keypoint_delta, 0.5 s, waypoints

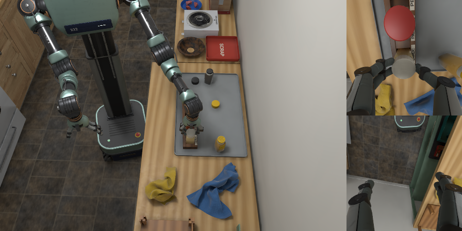R -427 1173 676, 0 100 0, 98 0 21, 126, tips 0 -75 146, 12 74 147, -12 74 147. L 79 1330 775, 0 100 0, 99 0 -13, 40, tips 0 29 145, 12 -28 146, -12 -29 146. Base. Camera 2309, -1 83 55, 100 1 0

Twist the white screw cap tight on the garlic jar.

R500500500 L499503499479500483523501516t500483495i500512497m500513496 B500500500
